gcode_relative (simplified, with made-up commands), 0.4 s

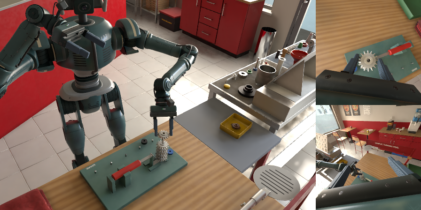R 438 -87 587, 69 62 -37, 70 -70 14, 110. L 537 151 186, 54 -24 -81, -40 -92 1, 54. Base. Camera 1228 -327 977, -67 43 -61, 50 86 5

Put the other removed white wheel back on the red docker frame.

T2 G91 G1 X0.4 Y-0.1 Z-5.3 A0.0 B0.0 C0.0 S48.1
